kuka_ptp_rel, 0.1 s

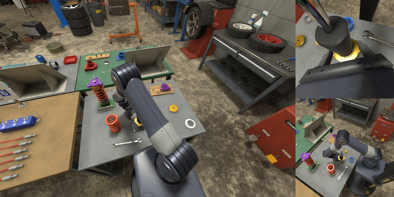R joints -23 65 79 -13 83 -10, 386 88 82, -56 -48 -67, -65 76 0, 81. Torso joints 522. Base. Head -16 52. Camera 14 134 801, 60 -17 -79, -27 -96 0

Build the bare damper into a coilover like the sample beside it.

PTP_REL {A1 2.55, A2 0.34, A3 -0.93, A4 3.77, A5 0.96, A6 3.01}
GRIP(71.8)
